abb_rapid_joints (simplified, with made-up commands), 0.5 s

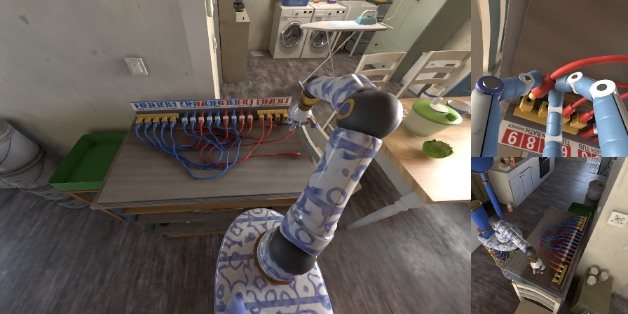R joints 38 34 26 85 -16 51 -93, 597 -191 107, 23 -5 -97, 11 99 -2, 11, tips 0 -17 144, 8 10 141, -2 10 141. Torso joints 495. Base. Head -4 53. Camera 14 146 651, 60 -4 -80, -7 -100 0
MoveAbsJ [38.4,33.6,26.1,85.3,-16.2,51.0,-92.7], v10, fine, tool0;
g_MoveTo 10.7;
Set_thumb [0.0,-16.8,144.2];
Set_index [8.2,9.8,141.4];
Set_middle [-1.7,10.3,140.6];
Set_torso [495.3];
Set_base [0.0,0.0,0.0];
Set_head [-4.0,53.0];

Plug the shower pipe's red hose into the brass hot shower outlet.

MoveAbsJ [35.6,46.4,27.4,72.1,-19.6,52.8,-104.1], v150, fine, tool0;
g_MoveTo 40.7;
Set_thumb [0.0,21.9,114.2];
Set_index [-26.7,-15.1,100.6];
Set_middle [29.0,-16.8,99.7];
Set_base [0.1,0.0,0.0];
